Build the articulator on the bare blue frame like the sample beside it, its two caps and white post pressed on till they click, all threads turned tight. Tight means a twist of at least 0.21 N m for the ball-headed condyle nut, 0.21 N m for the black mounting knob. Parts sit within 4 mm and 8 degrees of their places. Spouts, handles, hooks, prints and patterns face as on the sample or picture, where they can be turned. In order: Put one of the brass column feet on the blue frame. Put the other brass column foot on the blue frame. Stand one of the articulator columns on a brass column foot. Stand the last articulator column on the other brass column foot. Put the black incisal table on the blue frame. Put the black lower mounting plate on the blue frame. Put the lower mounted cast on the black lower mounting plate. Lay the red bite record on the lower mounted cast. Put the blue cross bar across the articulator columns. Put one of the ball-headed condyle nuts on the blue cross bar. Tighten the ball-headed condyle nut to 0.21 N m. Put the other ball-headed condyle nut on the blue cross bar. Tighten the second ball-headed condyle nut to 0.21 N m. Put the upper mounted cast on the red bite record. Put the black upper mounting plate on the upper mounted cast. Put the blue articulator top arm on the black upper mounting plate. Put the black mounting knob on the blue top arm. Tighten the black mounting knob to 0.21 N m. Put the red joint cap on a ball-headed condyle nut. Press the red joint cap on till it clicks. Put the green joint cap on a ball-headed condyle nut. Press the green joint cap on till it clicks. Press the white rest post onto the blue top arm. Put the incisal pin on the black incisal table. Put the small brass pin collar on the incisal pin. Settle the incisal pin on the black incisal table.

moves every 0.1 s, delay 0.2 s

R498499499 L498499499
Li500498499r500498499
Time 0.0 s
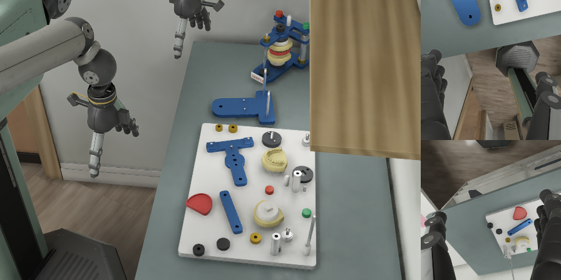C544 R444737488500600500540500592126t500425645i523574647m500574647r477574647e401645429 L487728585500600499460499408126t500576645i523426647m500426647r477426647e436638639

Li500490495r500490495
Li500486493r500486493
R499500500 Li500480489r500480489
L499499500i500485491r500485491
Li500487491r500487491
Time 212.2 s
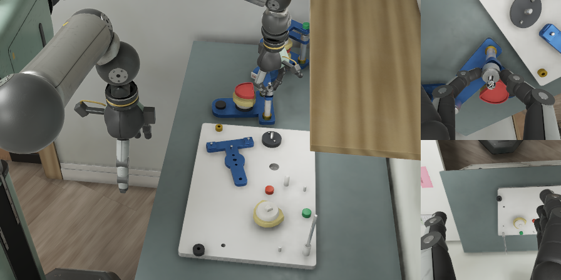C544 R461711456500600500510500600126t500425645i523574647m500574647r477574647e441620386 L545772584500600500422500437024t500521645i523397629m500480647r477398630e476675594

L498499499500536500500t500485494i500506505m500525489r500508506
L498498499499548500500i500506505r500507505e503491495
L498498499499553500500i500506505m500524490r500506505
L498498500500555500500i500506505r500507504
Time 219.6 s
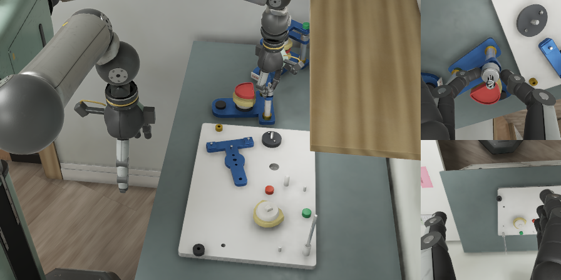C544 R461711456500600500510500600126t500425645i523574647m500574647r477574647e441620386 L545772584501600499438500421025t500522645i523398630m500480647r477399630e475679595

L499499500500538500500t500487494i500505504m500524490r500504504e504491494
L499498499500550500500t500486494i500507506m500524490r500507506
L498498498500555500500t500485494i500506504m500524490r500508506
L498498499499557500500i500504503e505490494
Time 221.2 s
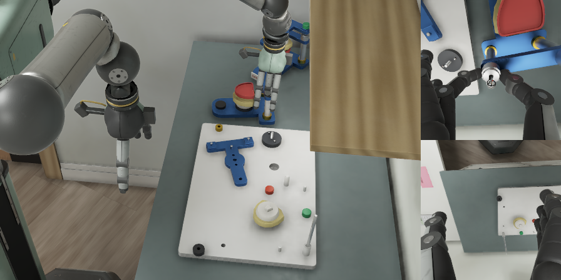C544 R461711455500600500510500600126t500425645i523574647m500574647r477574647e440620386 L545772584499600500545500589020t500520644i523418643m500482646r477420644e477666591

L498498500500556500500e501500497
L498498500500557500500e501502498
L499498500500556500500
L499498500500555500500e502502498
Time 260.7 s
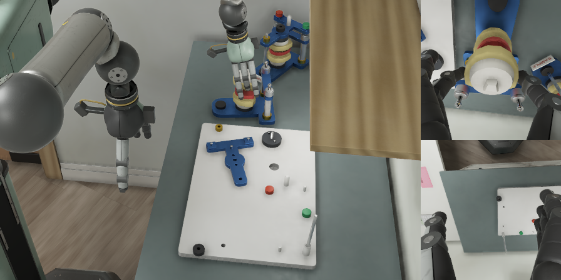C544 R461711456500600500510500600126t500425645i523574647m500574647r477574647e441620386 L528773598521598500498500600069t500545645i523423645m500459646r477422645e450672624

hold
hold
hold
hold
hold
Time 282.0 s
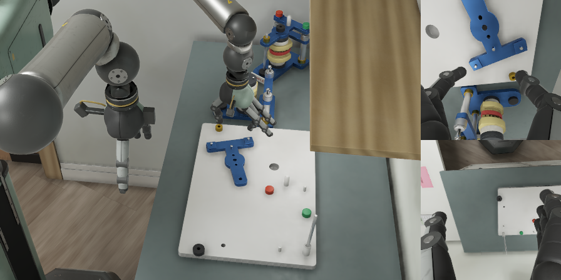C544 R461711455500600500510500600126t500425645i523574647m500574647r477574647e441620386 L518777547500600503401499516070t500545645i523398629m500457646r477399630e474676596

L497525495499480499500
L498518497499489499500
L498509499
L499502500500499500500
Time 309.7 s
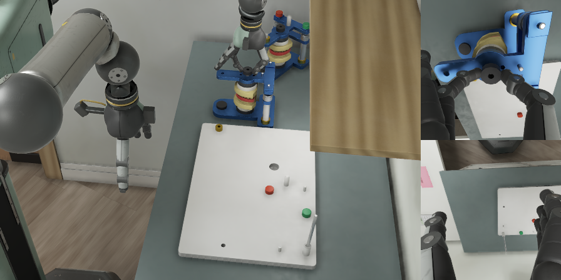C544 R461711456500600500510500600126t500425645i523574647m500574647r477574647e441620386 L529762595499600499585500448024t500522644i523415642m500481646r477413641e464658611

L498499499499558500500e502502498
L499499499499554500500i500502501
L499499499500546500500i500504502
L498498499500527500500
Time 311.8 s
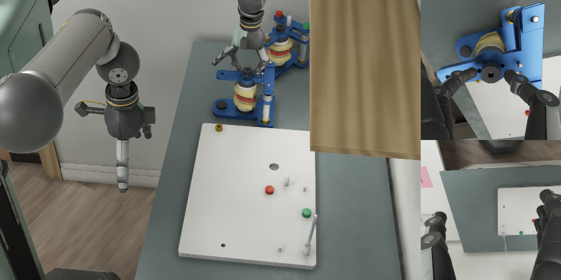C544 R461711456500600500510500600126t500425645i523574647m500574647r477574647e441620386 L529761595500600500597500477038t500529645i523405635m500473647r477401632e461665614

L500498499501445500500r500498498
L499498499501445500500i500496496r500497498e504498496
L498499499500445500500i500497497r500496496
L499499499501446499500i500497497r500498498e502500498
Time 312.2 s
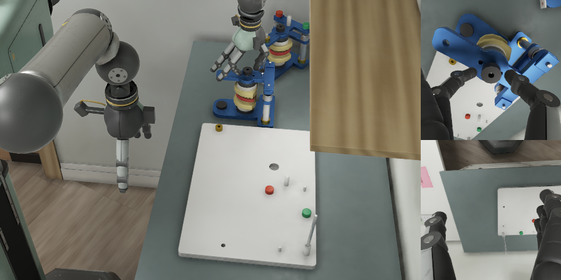C544 R461711456500600500510500600126t500425645i523574647m500574647r477574647e441619386 L529761595500600501583500555039t500529645i523400631m500472647r477400632e462664614

L498500500501446500500e503501497
L499497499500452500500
L499498499500458500500e503497498
L498500499500475500500
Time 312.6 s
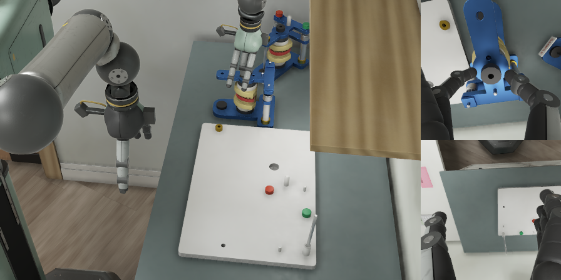C544 R461711456500600500510500600126t500425645i523574647m500574647r477574647e440620386 L529761595500600501518500598039t500529645i523400632m500472647r477397629e462665614

hold
Li500496496
hold
Lt500499500i500497497m500502500
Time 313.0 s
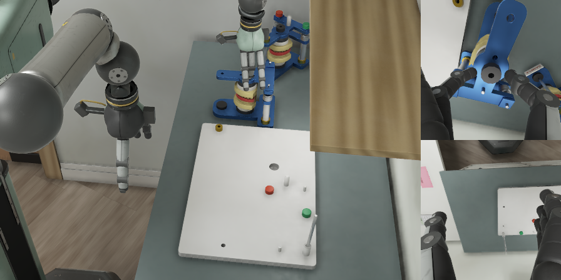C544 R461711456500600500510500600126t500425645i523574647m500574647r477574647e441620386 L529761595499600500487500599039t500529645i523400632m500472647r477397629e462664613

L499499500500500499500t500495500m500505500
L499500500
L498500499500500499500t500495500i500497497m500505500
Lt500495500m500505500
Lt500495500m500505500
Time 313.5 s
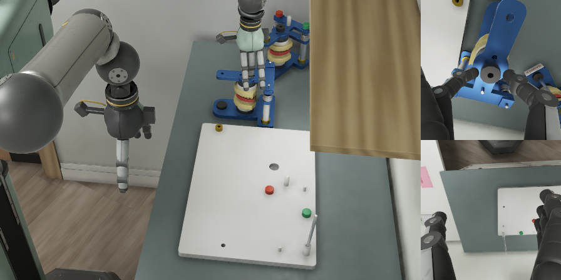C544 R461711456500600500510500600126t500425645i523574647m500574647r477574647e441620386 L529762595500600500487500599031t500525645i523401632m500477647r477397629e462664614

Lt500495500m500502500
Lt500498499m500505498
L499499499500503500500t500492497i500499499m500514495r500504504
L499499499500517500500t500486495i500502502m500523491r500506505
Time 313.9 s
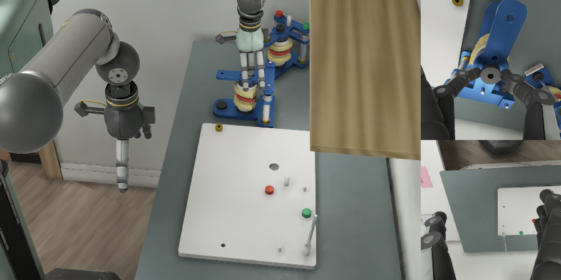C544 R461711456500600500510500600126t500425645i523574647m500574647r477574647e441620386 L529762595501600500487500599025t500522645i523401632m500479647r477397629e461664614

L499499499500534500500t500485494i500505504m500524490r500506505
L499499499500546499500t500484494i500506504m500524490r500506505e503492496
L498499499500551499500i500506504r500506505
L498498499500552500500i500506504r500507505
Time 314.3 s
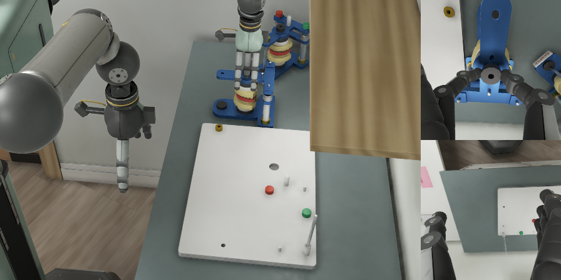C544 R461711456500600500510500600126t500425645i523574647m500574647r477574647e441620386 L529762595501600500531500595022t500521644i523406637m500481646r477404634e462662614

L499499499500554501500i500507504
L499499499500554500500i500507504
L499498499499554500500r500504503
L499498499499554500500i500505503r500505503e503501497
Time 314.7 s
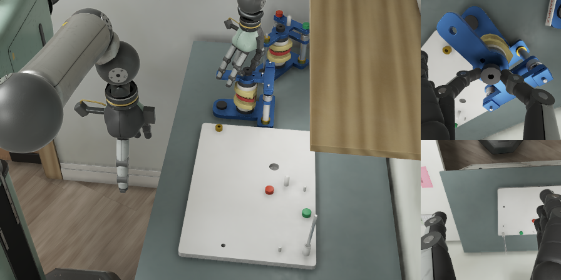C544 R461711456500600500510500600126t500425645i523574647m500574647r477574647e441620386 L529762595500600499590500544022t500521644i523414641m500481646r477411639e462659613

L499499499500553500500i500505502r500503502
L498499499500553500500e503502497
L498498499500554500500
L498499499500554500500i500502501e503502497
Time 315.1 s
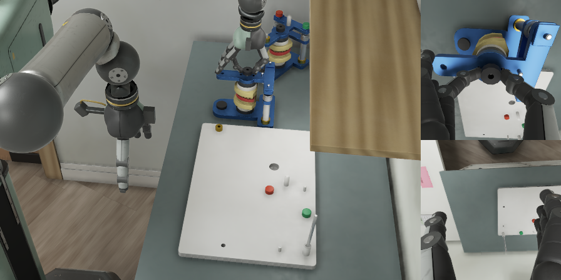C544 R461711456500600500510500600126t500425645i523574647m500574647r477574647e441620386 L529762595499600499594500465022t500521644i523420644m500481646r477414642e463659612

L499499499499554500500
L498499499499553500500e503500497
L498498499500552500500e503502497
L498499499500549500500
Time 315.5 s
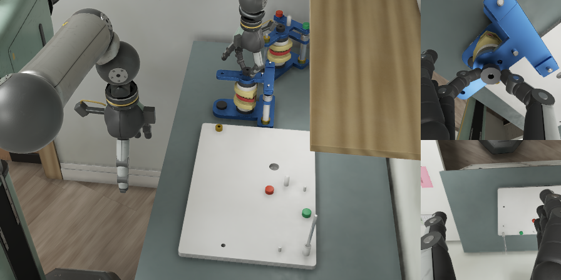C544 R461711456500600500510500600126t500425645i523574647m500574647r477574647e441620386 L529762595499600499540500408022t500521644i523422645m500481646r477414642e463659612

L499499499500541500500
L498498499500525500500
hold
hold
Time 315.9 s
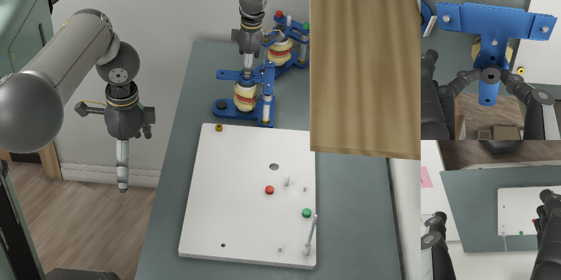C544 R461711456500600500510500600126t500425645i523574647m500574647r477574647e441620386 L529762595499600500482500402022t500521644i523422645m500481646r477414642e464658611

hold
Lt500492497m500512496
L499498499500497500500t500499500m500501500
L498497499500485499500t500501500m500499500
L497497499500470498500
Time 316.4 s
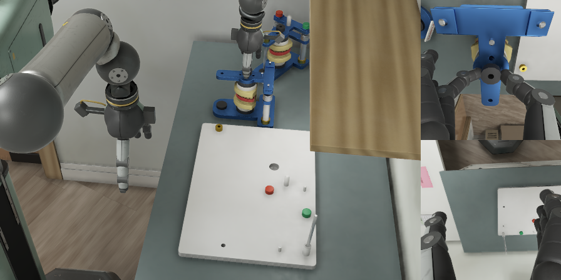C544 R461711456500600500510500600126t500425645i523574647m500574647r477574647e441620386 L529762595499600500482500402023t500521644i523422645m500481646r477414642e464658611

L497498500500458498500t500501500m500500499
L498499500500451499500t500501500m500499500
L499499499500447500500t500505500i500498499m500495500r500499499
L499499499500446500500t500507499i500487493m500494500r500492494
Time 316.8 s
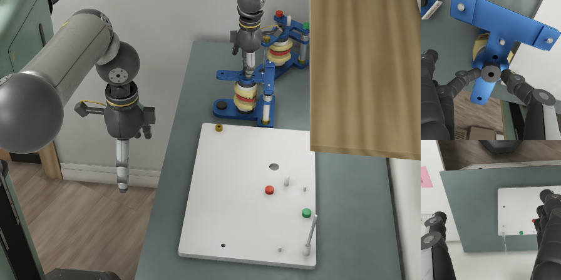C544 R461711456500600500510500600126t500425645i523574647m500574647r477574647e441620386 L528761595501600500531499405027t500523645i523422645m500479646r477414642e462661614

L499499499501446500500t500507500i500486492r500488491
L499499499501446500500t500503500i500486492r500489492e503505497
L499499499501445500500i500487491r500491493
L499498499500446499500t500499500i500490492r500494495e501502499
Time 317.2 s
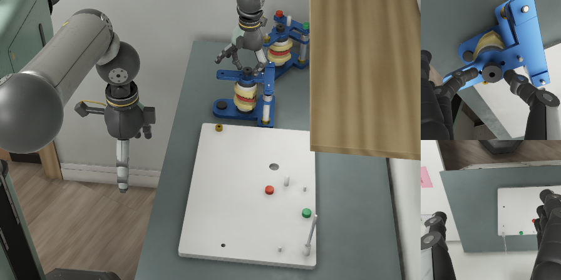C544 R461711456500600500510500600126t500425645i523574647m500574647r477574647e441620386 L528762595500600500591500458039t500530645i523411639m500473646r477406636e461664614

L498498499500446499500
L498498499501446500500i500496496e504501495
L499499499501446500500i500498498r500499499e505498495
L499499498500446500500
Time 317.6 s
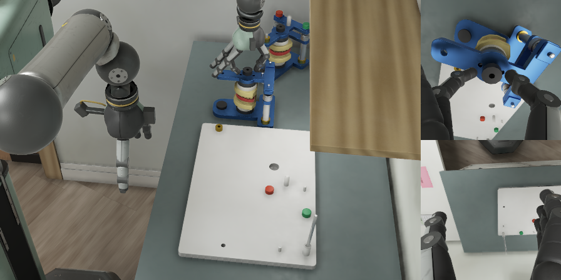C544 R461711456500600500510500600126t500425645i523574647m500574647r477574647e440620386 L528761595501600501593499537039t500529645i523402633m500473646r477398630e461665614

L499499499500446500500e504498496
L499499500500446500500i500498498
L499499499501451500500e504500497
L497500500501458500500e503499496
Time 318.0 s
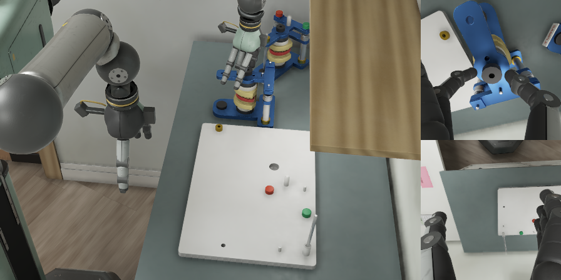C544 R461711456500600500510500600126t500425645i523574647m500574647r477574647e441619386 L529761595500600501537500593039t500529645i523403634m500473646r477398629e462664614

L499497499500475499500
Li500495496
L498499499500499500500
L499499499
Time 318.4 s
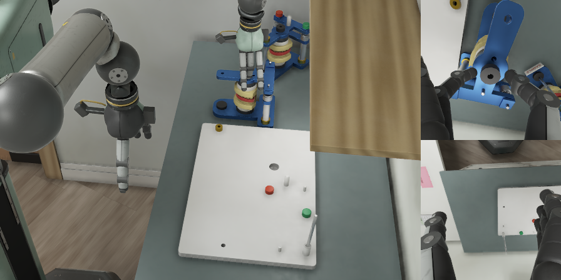C544 R461711456500600500510500600126t500425645i523574647m500574647r477574647e441620386 L528761595500600500488500599039t500529645i523405636m500473646r477398629e462664614

Li500496496
Lt500499500i500497497m500501500
L499499499500499499500t500496500i500497497m500504500
L499500499500499498500
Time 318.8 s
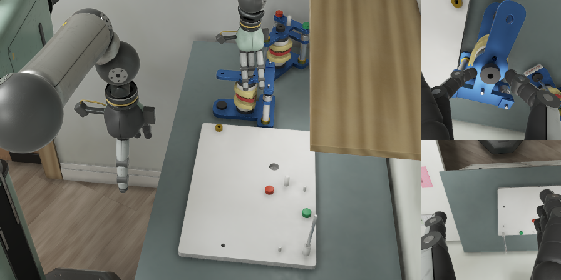C544 R461711456500600500510500600126t500425645i523574647m500574647r477574647e441620386 L529761595499600500488500599039t500529645i523401632m500473646r477398629e462664613

Lt500496500m500504500
L498499499500501500500t500496500m500504500
Lt500496500m500504500
L499499499500500500500t500496500m500504500
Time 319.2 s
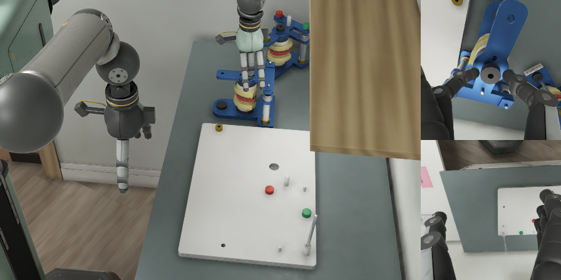C544 R461711456500600500510500600126t500425645i523574647m500574647r477574647e441620386 L529762595501600500487500599031t500525645i523401632m500477646r477398629e461664614

Lt500496500m500504500
L499499499500503500500i500497497m500505499
L499499499500517500500t500492497i500499499m500514495r500504504
L499499499500533500500t500486495i500503502m500522491r500506505
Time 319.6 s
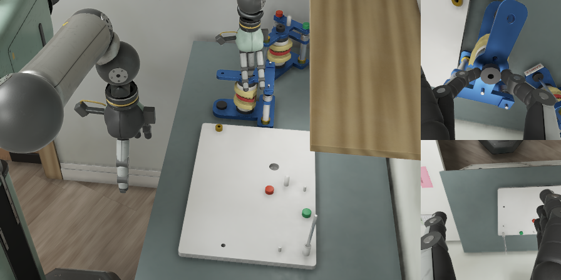C544 R461711456500600500510500600126t500425645i523574647m500574647r477574647e441620386 L529762595501600500488500599025t500522645i523401632m500479647r477398629e461664614

L499499499500545500500t500485494i500505504m500523490r500506505
L499499499499551500500t500484494i500505504m500523490r500506505e503490496
L498499499499553500500i500503502r500506505
L498498499500554500500i500503502r500507505
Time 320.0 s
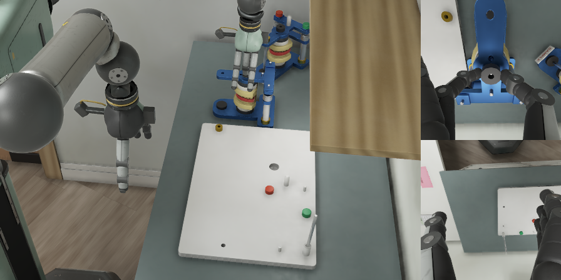C544 R461711456500600500510500600126t500425645i523574647m500574647r477574647e441620386 L529762595501600500540500592022t500521644i523407637m500481646r477403634e462661613

L499498499500554500500
L499499499499553500500i500503502e503499497
L499499499499554500500r500504502
L499499499500554500500r500505503e503501497
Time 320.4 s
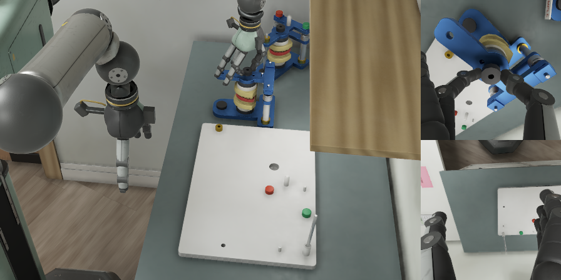C544 R461711456500600500510500600126t500425645i523574647m500574647r477574647e440620386 L529762595500600499594500534022t500521644i523410640m500481646r477411640e462659612

L499498499500553500500
L498498499500553500500r500505502e503502497
L498499498500554500500
L498499499499554500500e503502497
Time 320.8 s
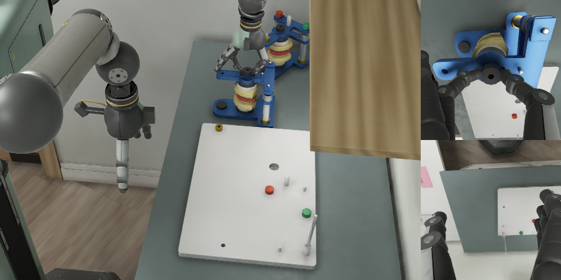C544 R461711456500600500510500600126t500425645i523574647m500574647r477574647e440620386 L529762595499600499590500456022t500521644i523412641m500481646r477415642e463659612

L498498499499554500500i500501500r500504502
L498499499500552500500
L499498499500548500500i500502501
L498498499500541500500i500504502e503502497
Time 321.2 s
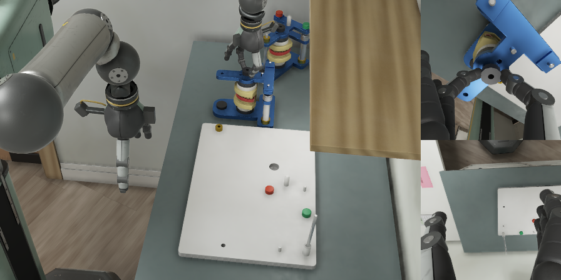C544 R461711456500600500510500600126t500425645i523574647m500574647r477574647e441620386 L529762595499600499530500405022t500521644i523414641m500481646r477420644e464658611

L498499499500525500500
L498499499500509500500
Li500503502m500523491
hold
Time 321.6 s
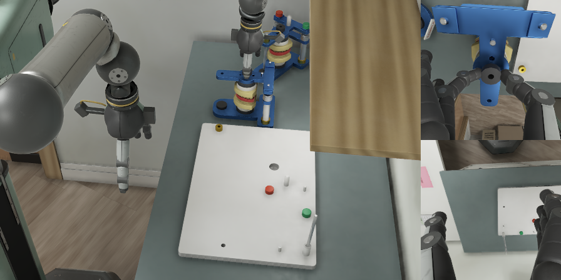C544 R461711456500600500510500600126t500425645i523574647m500574647r477574647e441620386 L529762595499600500482500402022t500521644i523417643m500481646r477422645e464658611

Lt500488496i500502501m500518494
Lt500496499i500500499m500506498
L498498499500497500500t500501500i500498499m500500499
L498497499500484499500m500500499
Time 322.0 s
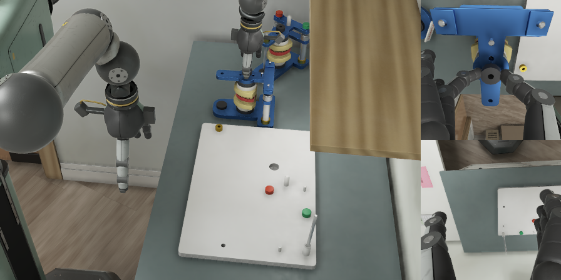C544 R461711456500600500510500600126t500425645i523574647m500574647r477574647e441620386 L529762595499600500481500402022t500521644i523420645m500481646r477422645e464658611

L497497500500470498500t500501500m500500499
L497498499500458498500t500501500
L498498499500450499500t500503500m500498500
L499498499500447500500t500506500i500494496m500494501r500492496
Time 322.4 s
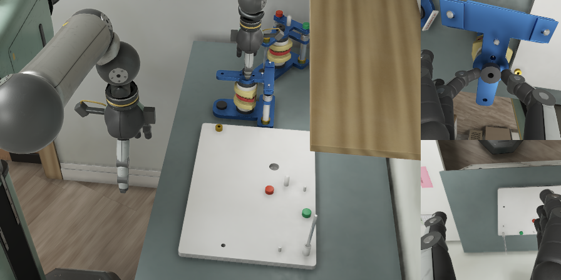C544 R461711456500600500510500600126t500425645i523574647m500574647r477574647e441620386 L528762595500600500513500401027t500523645i523417643m500478646r477422645e462660613

L499499500500446500500t500506500i500490493r500486492
L499499499501446500500t500504500i500489492r500483490
L499499499501446500500i500487491r500487491
L499499499500446499500r500489492e501504498
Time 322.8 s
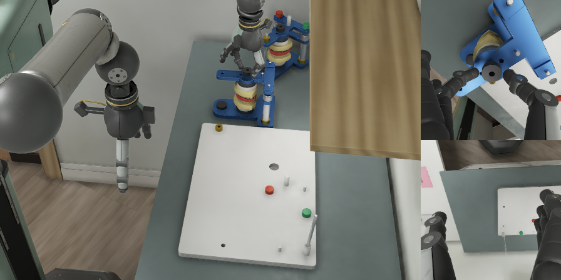C544 R461711456500600500510500600126t500425645i523574647m500574647r477574647e441620386 L528761595501600500580500440037t500528645i523411639m500474647r477413640e461664614

L498499499500445499500i500493494r500493494e503499497
Re501503500 L498499498501446500500i500497497r500495496
L499500499501445500500i500498498e504500496
L499499499500446500500i500498498r500497497
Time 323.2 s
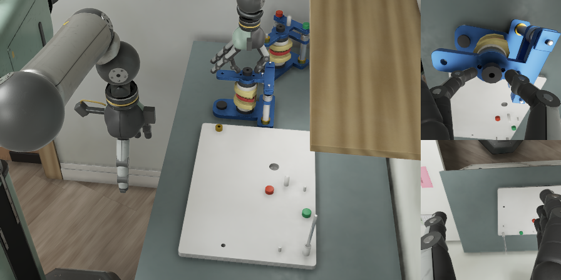C544 R461710456500600500510500600126t500425645i523574647m500574647r477574647e442619386 L528761595501600500598499518039t500529645i523400631m500473647r477399631e461665614

L500495499500446499500r500498498e502496496
L497500499500446500500e503498496
L499499499501446500500r500497498
L499499500501451500500i500497498e504500495
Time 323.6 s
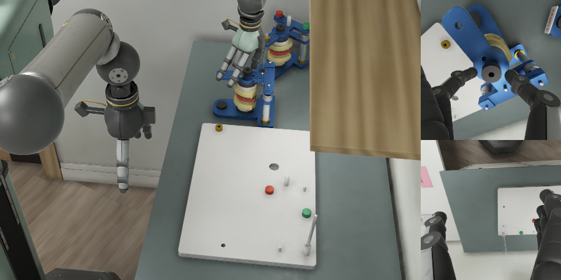C544 R461711456500600500510500600126t500425645i523574647m500574647r477574647e441620386 L528761595500600501554500584039t500529645i523402633m500473647r477399631e462664614

L499498499500459500500r500498498
L498498499500475500500i500496496
hold
hold
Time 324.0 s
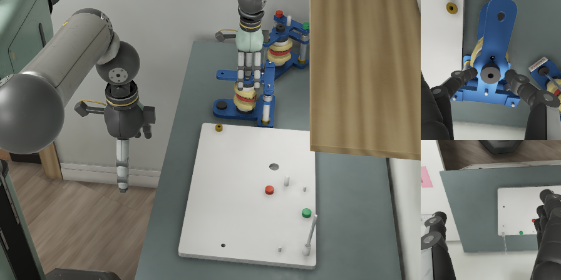C544 R461711456500600500510500600126t500425645i523574647m500574647r477574647e441620386 L529761595499600500490500600039t500529645i523400632m500473647r477397629e462665614

L499499499500500500500
hold
Lt500498500m500502500
L499500499500500499500t500495500m500505500
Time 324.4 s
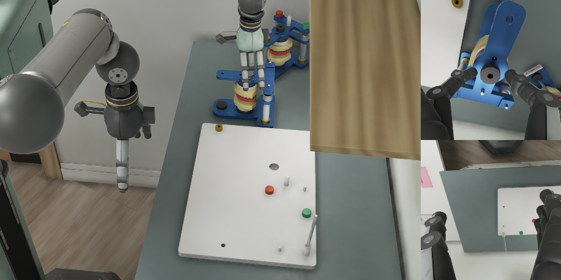C544 R461711456500600500510500600126t500425645i523574647m500574647r477574647e441620386 L528762595499600500487499599039t500529645i523398629m500473647r477397629e462665613

L499500499500500498500m500505500
Lt500495500m500505500
L499499499t500495500m500505500
Lt500495500m500505500
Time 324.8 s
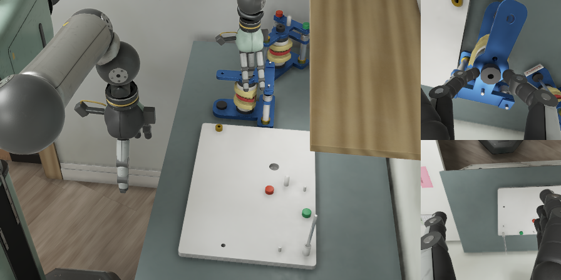C544 R461711456500600500510500600126t500425645i523574647m500574647r477574647e441620386 L529762595501600500487500599030t500525645i523398629m500478647r477397629e461665614

Lt500499500m500501500
Lt500494498i500502502m500510496r500503502
L499499499500503500500t500488496i500504504m500519493r500506505
L499499499500517500500t500484494i500506505m500525489r500506505e503496497
L499499499500534500500i500506505r500506505
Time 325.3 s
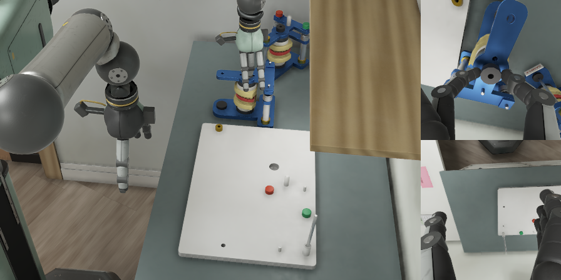C544 R461711456500600500510500600126t500425645i523574647m500574647r477574647e441620386 L529762595501600500487500599025t500523645i523398630m500480647r477399630e461665614

L499499499499545500500t500484494i500506505r500506505
L499499499499551500500i500507505r500507505
L499499499500554500500r500507504e504491495
L499498499500553500500i500506504r500507504
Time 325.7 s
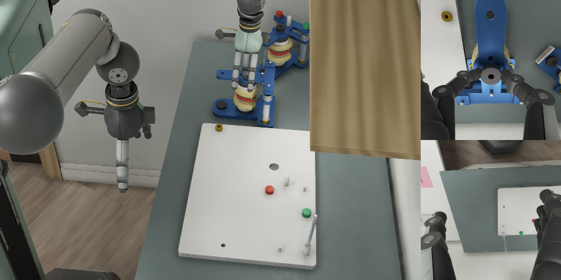C544 R461711456500600500510500600126t500425645i523574647m500574647r477574647e441620386 L529762595501600499540500592023t500522645i523405636m500481646r477406636e462663614

L498498499499553500500i500507504r500507504
L499499499499553500500r500507504
L499499499500554500500i500505503r500507504e503498497
L499498498500554500500i500505502r500507503e503504498
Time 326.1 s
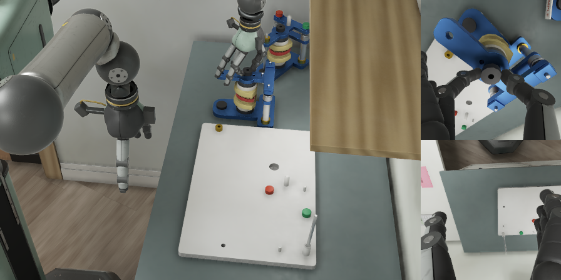C544 R461711456500600500510500600126t500425645i523574647m500574647r477574647e441620386 L529762595500600499594501535023t500522644i523413641m500481646r477414641e463659612

L498499498500554500500
L499499499500554500500e502500498
L499498499500553500500i500503501
L498498499499554500500e502502498
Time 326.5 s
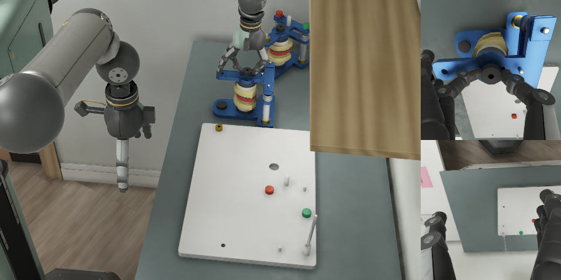C544 R461711456500600500510500600126t500425645i523574647m500574647r477574647e441620386 L529762595499600499590500456023t500522644i523419644m500481646r477422645e463659612

L498499499499554500500
L498499499500553500500
L498498499500549500500
L499498498500542500500
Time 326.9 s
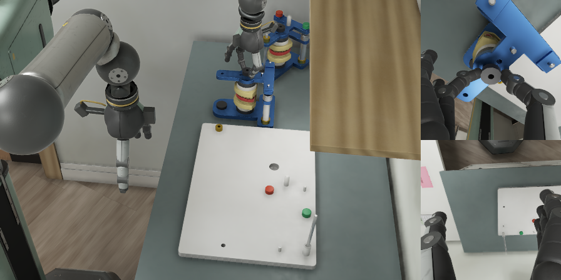C544 R461711456500600500510500600126t500425645i523574647m500574647r477574647e441620386 L529762595499600499531500405023t500522644i523422644m500481646r477423645e463658611

L499498499500525500500
Lt500487495i500501501m500520492
Lt500491497m500513496r500501501
Lt500493498m500510497
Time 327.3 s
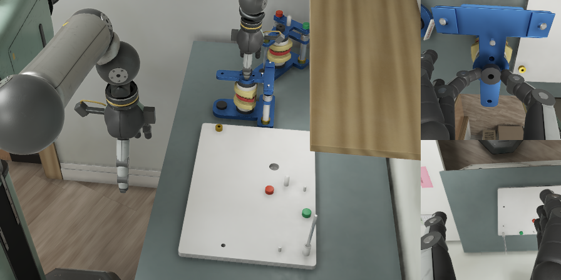C544 R461711456500600500510500600126t500425645i523574647m500574647r477574647e441620386 L529762595499600500482500402023t500522644i523422645m500481646r477423645e464657610

L498499499t500495499m500508498r500500501
Lt500498499m500503499r500500499
L498498499500497500500t500500499i500499500m500501500r500500499
L498498499500484499500t500501500m500500499
L498498499500470499500
